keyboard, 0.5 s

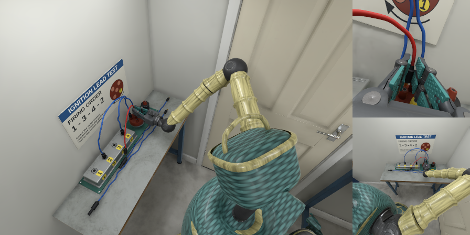R -222 982 883, -87 0 49, 49 0 87, 14. Base. Camera 1129, 2 76 65, 100 -3 0

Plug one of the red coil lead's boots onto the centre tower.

> a1 f12 w2 x14
